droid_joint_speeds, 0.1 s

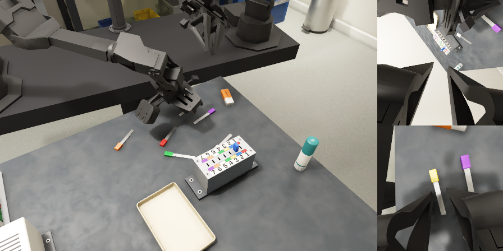R joints 54 54 44 22 70 117, 367 73 12, -16 39 -91, 93 37 0, 24. L joints 65 1 112 -72 47 143, 380 125 195, 86 -19 -48, -19 74 -64, 24. Camera 878 -126 534, -63 25 -74, 37 93 -1

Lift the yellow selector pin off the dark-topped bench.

[0.00, 0.03, -0.06, 0.00, -0.01, -0.01, 0.92, 0.00, 0.00, 0.00, 0.00, 0.00, 0.00, 0.63]
